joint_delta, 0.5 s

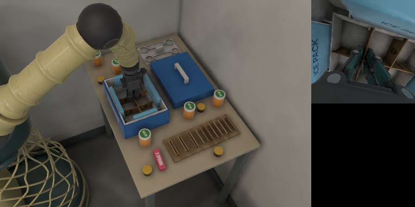R joints 132 14 24 117 -57 -32 65, 640 -115 51, 0 0 -100, -11 -99 0, 14. Torso joints 596. Base. Camera 278 -939 1161, 31 52 -79, 86 -51 0

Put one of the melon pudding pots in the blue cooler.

R540527524507526450478499 B500500500
